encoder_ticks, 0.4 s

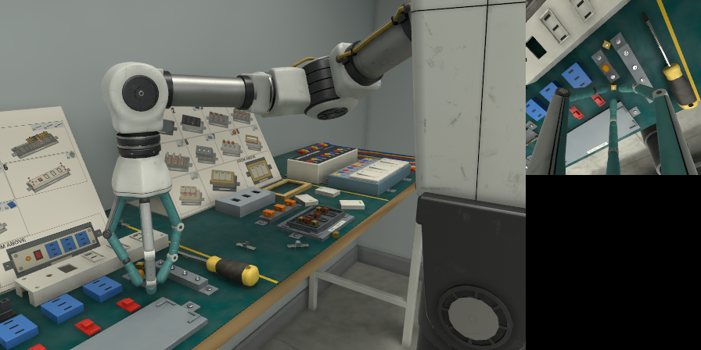R joints 60 26 -74 96 -118 94 40, 457 -8 25, 0 0 -100, -90 -43 0, 24, tips 0 -19 199, 16 9 200, -16 9 200. Torso joints 397. Base. Camera -28 354 359, 57 -77 -27, -80 -59 1
2731,2345,1205,3139,711,3116,2500,24,0,-19,199,16,9,200,-16,9,200,397,0,0,2048

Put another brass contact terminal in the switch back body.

2723,2343,1201,3131,703,3107,2504,25,0,-19,199,16,9,200,-16,10,200,397,0,0,2048
